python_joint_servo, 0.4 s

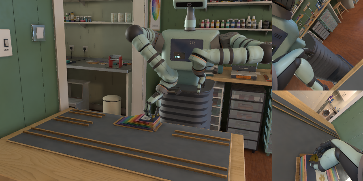R joints 105 22 -120 102 -139 88 -54, 452 -69 863, 0 0 -100, 75 -66 0, 19, tips 12 24 104, 20 55 105, 5 56 105. L joints 77 51 -71 109 160 -117 -67, 329 131 980, -2 -4 -100, 100 1 -2, 81, tips 13 25 94, 18 -104 95, 3 -104 96. Torso joints 277. Base. Camera 1516 287 1267, -89 -38 -24, -39 92 2
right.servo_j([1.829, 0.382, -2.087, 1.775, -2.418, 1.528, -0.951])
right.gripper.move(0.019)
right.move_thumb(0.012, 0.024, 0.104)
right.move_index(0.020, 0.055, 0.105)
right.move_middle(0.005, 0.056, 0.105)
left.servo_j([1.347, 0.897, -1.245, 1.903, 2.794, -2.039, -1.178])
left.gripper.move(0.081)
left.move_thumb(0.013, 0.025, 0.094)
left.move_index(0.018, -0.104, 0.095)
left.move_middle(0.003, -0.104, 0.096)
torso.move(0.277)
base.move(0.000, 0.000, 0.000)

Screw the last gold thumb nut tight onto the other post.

right.servo_j([1.814, 0.371, -2.092, 1.759, -2.426, 1.523, -0.944])
right.gripper.move(0.004)
right.move_thumb(0.012, 0.031, 0.102)
right.move_index(0.020, 0.052, 0.104)
right.move_middle(0.005, 0.051, 0.104)
